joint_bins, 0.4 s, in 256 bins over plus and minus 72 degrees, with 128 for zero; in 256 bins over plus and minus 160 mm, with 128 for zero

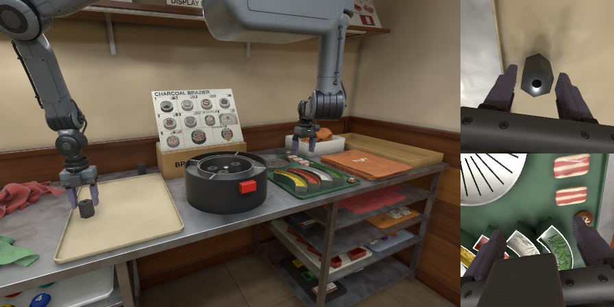R joints -11 -7 34 99 -8 -86 -28, 300 -421 103, 0 0 -100, 2 -100 0, 94. L joints 57 64 -122 77 -27 -2 -84, 298 521 53, -1 0 -100, -17 -99 0, 54. Torso joints 739. Base. Camera -564 373 448, 87 -40 -30, -42 -91 -1

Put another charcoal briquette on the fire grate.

128 128 128 128 128 128 128 255 127 127 128 126 129 129 128 37 128 128 128 128
